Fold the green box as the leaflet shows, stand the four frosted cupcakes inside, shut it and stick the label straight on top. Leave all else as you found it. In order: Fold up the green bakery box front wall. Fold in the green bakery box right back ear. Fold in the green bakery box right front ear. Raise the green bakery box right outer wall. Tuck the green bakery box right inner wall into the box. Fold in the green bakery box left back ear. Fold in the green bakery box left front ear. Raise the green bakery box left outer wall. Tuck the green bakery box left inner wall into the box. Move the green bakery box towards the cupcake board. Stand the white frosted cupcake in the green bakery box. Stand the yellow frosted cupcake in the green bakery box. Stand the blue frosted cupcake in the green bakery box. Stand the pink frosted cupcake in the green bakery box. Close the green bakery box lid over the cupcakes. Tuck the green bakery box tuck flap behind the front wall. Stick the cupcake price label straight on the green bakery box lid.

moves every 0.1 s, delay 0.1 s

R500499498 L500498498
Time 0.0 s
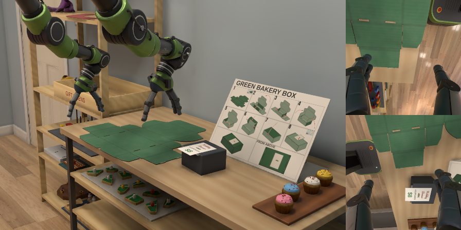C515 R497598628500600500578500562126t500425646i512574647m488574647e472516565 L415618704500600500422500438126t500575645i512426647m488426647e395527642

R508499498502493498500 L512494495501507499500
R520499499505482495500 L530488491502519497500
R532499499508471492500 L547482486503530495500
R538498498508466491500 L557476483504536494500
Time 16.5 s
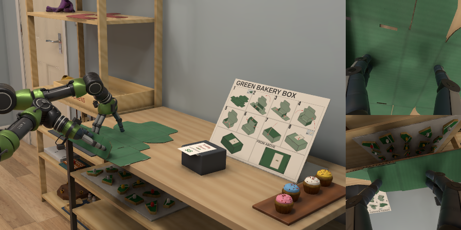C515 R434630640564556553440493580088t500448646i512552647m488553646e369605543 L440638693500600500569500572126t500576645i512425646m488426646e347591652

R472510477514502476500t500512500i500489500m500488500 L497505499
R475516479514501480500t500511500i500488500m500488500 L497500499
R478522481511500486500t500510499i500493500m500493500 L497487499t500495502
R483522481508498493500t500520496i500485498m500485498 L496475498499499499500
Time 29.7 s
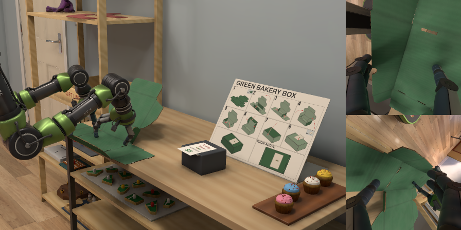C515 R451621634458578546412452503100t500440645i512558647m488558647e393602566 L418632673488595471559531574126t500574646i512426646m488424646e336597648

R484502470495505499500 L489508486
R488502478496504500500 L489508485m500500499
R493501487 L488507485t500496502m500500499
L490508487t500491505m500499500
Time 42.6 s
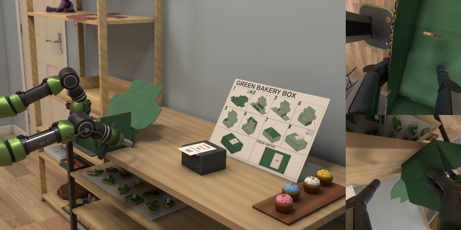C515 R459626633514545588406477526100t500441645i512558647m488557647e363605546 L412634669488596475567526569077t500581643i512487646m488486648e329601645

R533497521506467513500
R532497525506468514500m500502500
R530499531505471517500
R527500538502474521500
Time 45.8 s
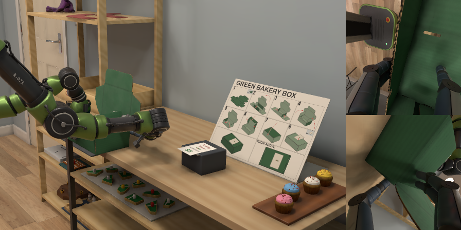C515 R463621661427513567448426458052t500464645i512534645m488532646e419588576 L412634669488596476567526569076t500580644i512487646m488486647e328601644

R493499510504499493500t500513498i500489499m500493499 Lm500504498
R491502509507498488500t500512498i500489499m500493499 Lm500506499
R489505508510498482500t500510498i500489499
R489507505512497478500t500502500i500495500m500500501
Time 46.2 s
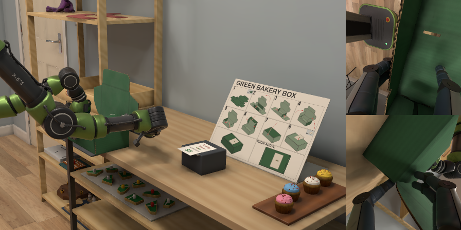C515 R462620664427516567443432454034t500476644i512530646m488524645e417589576 L412634669488596476567526570076t500579644i512487646m488485646e328601644

R490508503512498478500t500496501i500498500m500504501
R493507502509498484500 Lm500503500
Rt500496501i500501500m500504500 Lm500505500
R497503501502500496500t500496501i500502501m500504501 Lm500506500
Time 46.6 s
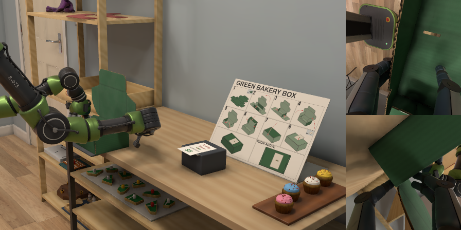C515 R459622665430524567432452445033t500476644i512526646m488524646e412592574 L412634669488596475567526569076t500579644i512487646m488485647e328601644

R498503501501500498500t500493501i500505501m500506501 Lm500508499
Rt500494501i500505501 Lm500509498
R498502500t500495501i500505501 Lm500509496
Rt500498501m500501500
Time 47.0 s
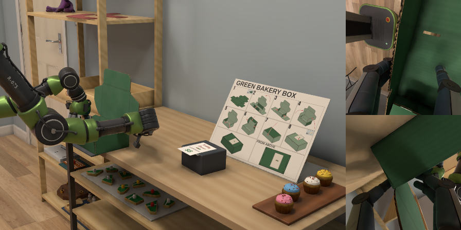C515 R459623665430525567430456444043t500470645i512530646m488530646e411593574 L412634669488596475567526569075t500579644i512487646m488486648e328601645

hold
R500500500 L500500500500500500500
hold
hold
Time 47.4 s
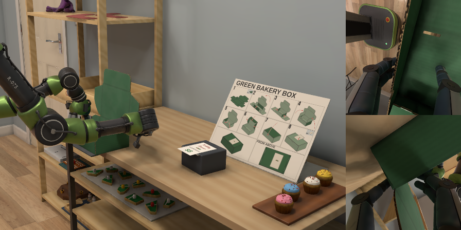C515 R459623665430525567430456444047t500468646i512533647m488531647e411593574 L412634669489596476567525570073t500578645i512487646m488488647e328601644

Ri500499501 Lm500498500
Ri500498500 Lm500497499
Lm500496499
R498501500i500497500 L497505498496500503500m500499498
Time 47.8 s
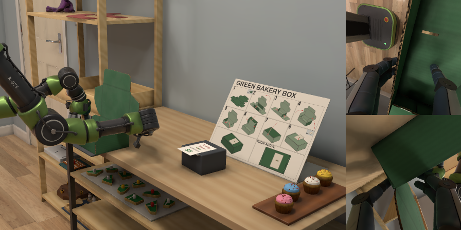C515 R459623665430525567430456444047t500468646i512533647m488531647e411593574 L412633669490597477568524570065t500568648i512487646m488485647e328601644

R497501499 L495510496494500506500m500503498
Ri500497500 L494512495493500506500m500507499
L495513495494500506500i500501500m500510499
Lm500508501
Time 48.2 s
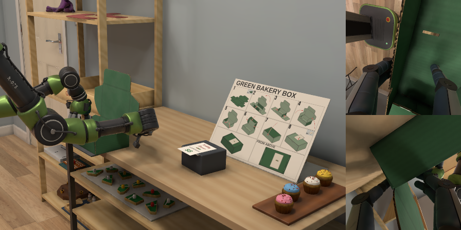C515 R458623665430525567430456444046t500468646i512531647m488531647e411593574 L412633669488596475567526569067t500570648i512487647m488484646e329601645

Ri500499499 L496513497
hold
hold
L494501496t500499498i500482500m500504498
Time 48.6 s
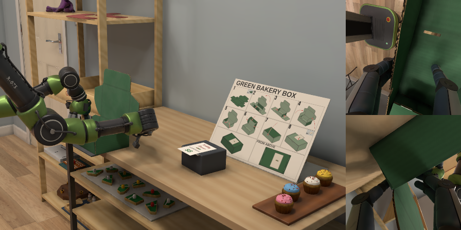C515 R458623665430525567430456444046t500468646i512530646m488531647e411593574 L412633669488596475567526569066t500571647i512487647m488487648e329601645

L492489494t500492498
L490474492
L492462491497498502500t500489500
L500465488500488496500t500489500
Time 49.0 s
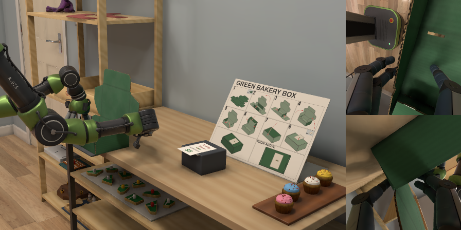C515 R459623665430525567430456444047t500468646i512532646m488531647e411593574 L410631667485595472566531568067t500565646i512472647m488490647e329601645

Ri500497500 L510475485502476490500t500489500
L518485483503467485500t500489500
R499501500 L522490483503463482500t500489500
L524492482504461481500t500489500
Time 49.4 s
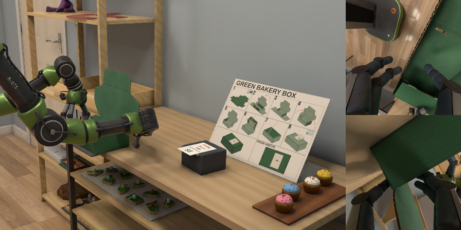C515 R458623665430525567430456444046t500468646i512531646m488531647e411593574 L413621663499596472553524581056t500553646i512470647m488491646e329601643

L524492482504461481500t500489500
L524493481504461481500t500489500
L524493481504461481500t500489500
Ri500497500 L525494481505461481500m500479500
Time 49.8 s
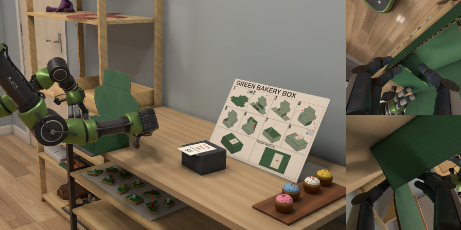C515 R458623665430525567430456444046t500468646i512531646m488531647e411593574 L421619657530594482517513598043t500540646i512470647m488491646e325602639

L525494480505461481500
L525495480505461481500
L526496480505461481500
L526497480505461481500
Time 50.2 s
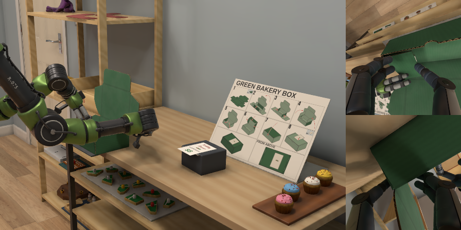C515 R458623665430525567430456444046t500468646i512531647m488531647e411593574 L430617651552585505475509596044t500532646i512469647m488473647e327602634

L525500481505463482500
L520510488501474490500
L515521497497487499500
Ri500497500 L510528504493496506500
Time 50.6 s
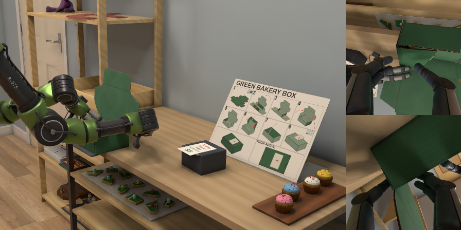C515 R458623665430525567430456444046t500468646i512531647m488531647e411593574 L439617646559574532441513579046t500532646i512469647m488470647e335599629

L507531507492500509500
Ri500499500 L504530505492502510500
Ri500502500 L503527504493502508500
L501518501495501505500t500499500
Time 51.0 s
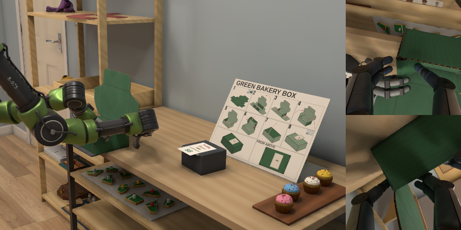C515 R458623665430525567430456444045t500468646i512529647m488531647e411593574 L442626647552580529437513576045t500532646i512469647m488470647e340597629

hold
hold
L499500500499501500500
hold
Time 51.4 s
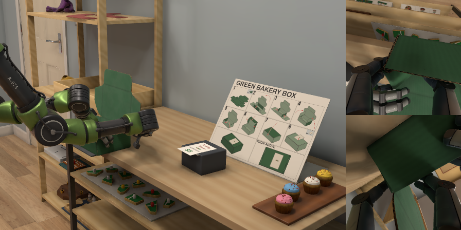C515 R458623665430525567430456444046t500468646i512531647m488531647e411593574 L442631647548584525437513576045t500532646i512469647m488470647e342596630

hold
hold
L502502497500499500500i500505500m500505500
L505503494
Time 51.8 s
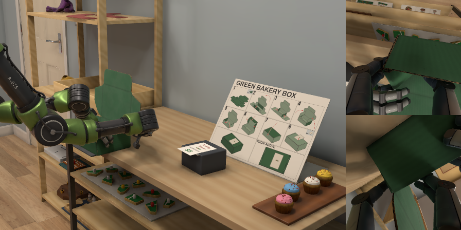C515 R458623665430525567430456444046t500468646i512531647m488531647e411593574 L442631647548584524437514577045t500532646i512470647m488470647e342596630

L506505494i500505500m500505500
R500499499500501499500 L504506495i500505500m500501500
R503496495500504495500 L502507497i500505500m500499500
R506493491501507490500 L501507498i500505500
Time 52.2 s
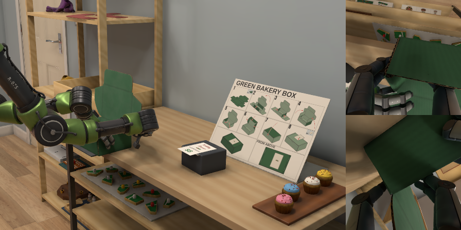C515 R459623665431525568429457444046t500468646i512531647m488531647e411593574 L444633646548584525437513576040t500532646i512476647m488474647e343595629

R508490487501510486500 L501506498i500505500
R509488486501511484500 L501504498i500505500
R510488485501511484500 L501503497t500495499i500503499m500504499
R509489487501511485500 L501503497t500485496i500509497m500511497
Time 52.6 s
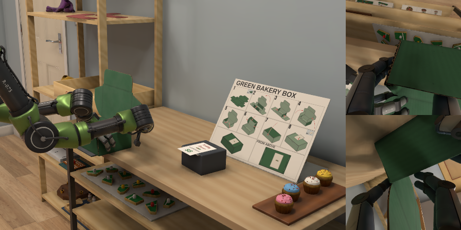C515 R462621661443534575418469452046t500468646i512531647m488531647e405597569 L445635645548584525437513576038t500532646i512480647m488472647e344595629

R506492491501508489500 L501502498t500476492i500515494m500518495
R502495495 L501500498t500476491i500517493m500517494
Lt500486496i500516495m500512497
Lt500490498i500514496m500509498
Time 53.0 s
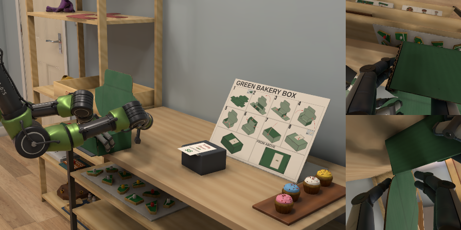C515 R464618658454540579411479459046t500468646i512531647m488531647e399600566 L446635644548584525437514576018t500519642i512485645m488483644e344594629

L499499500m500509498
Lt500490497i500512496
Lt500488496i500512496m500508498
hold
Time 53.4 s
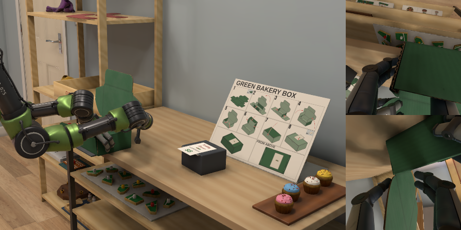C515 R465618658454540579411479459046t500468646i512531647m488531647e399600565 L446635644548584525437514576015t500519643i512488645m488486644e345594629

hold
Li500512496m500508498
R499499500
hold
